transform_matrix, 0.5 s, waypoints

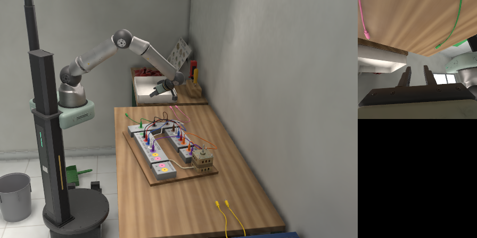R 396 -300 1005, 1 77 -64, -100 1 0, 33. Base. Camera -1100 -1624 1805, 72 54 -43, 62 -78 5
matrix: -0.009 -1.000 0.011 0.396 -0.638 0.015 0.770 -0.300 -0.770 0.000 -0.638 1.005; gripper: 0.033
base: 0.000 0.000 0.000

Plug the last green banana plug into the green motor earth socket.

matrix: -0.013 -1.000 0.015 0.284 -0.641 0.020 0.767 -0.211 -0.767 0.001 -0.641 0.907
